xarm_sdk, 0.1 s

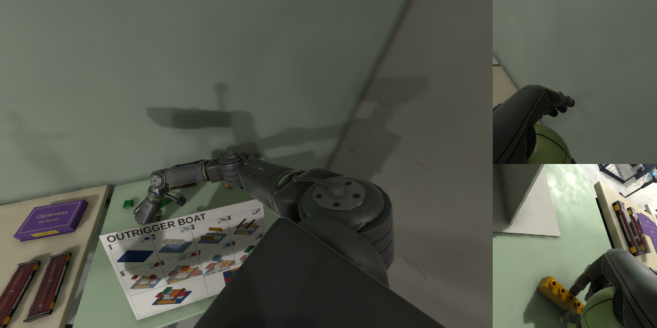R 560 -60 23, 22 2 -98, -15 99 -1, 9, tips 15 30 125, 15 64 126, 7 43 74, -10 40 66, -22 39 59. L 575 165 556, 41 -84 -37, -89 -45 4, 96, tips 15 12 123, 21 -106 124, 4 -106 125, -13 -107 122, -28 -104 102. Base. Head -50 46. Camera 77 -61 689, 45 -53 -72, -76 -65 0
right.set_servo_cartesian([559.9, -60.3, 22.8, -179.3, 12.5, -171.0])
right.set_gripper_position(81)
right.move_thumb(15.0, 29.5, 124.6)
right.move_index(15.2, 64.2, 125.6)
right.move_middle(6.6, 43.2, 74.3)
right.move_ring(-9.8, 40.4, 65.8)
right.move_little(-21.6, 39.1, 59.4)
left.set_servo_cartesian([575.4, 164.5, 556.0, 174.4, -68.3, -58.2])
left.set_gripper_position(850)
left.move_thumb(15.0, 12.0, 123.1)
left.move_index(21.1, -105.7, 124.2)
left.move_middle(4.0, -106.2, 125.3)
left.move_ring(-12.6, -106.9, 121.5)
left.move_little(-28.2, -104.4, 102.2)
base.move(0.0, 0.0, 0.0)
head.move(-49.8, 45.9)

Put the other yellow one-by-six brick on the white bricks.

right.set_servo_cartesian([560.1, -60.5, 23.1, -179.3, 12.6, -171.0])
right.set_gripper_position(19)
right.move_thumb(14.9, 34.5, 124.6)
right.move_index(15.7, 58.2, 125.6)
right.move_middle(6.5, 43.3, 73.7)
right.move_ring(-9.8, 40.4, 66.0)
right.move_little(-20.9, 39.3, 58.6)
left.set_servo_cartesian([575.5, 164.6, 555.9, 174.5, -68.4, -58.3])
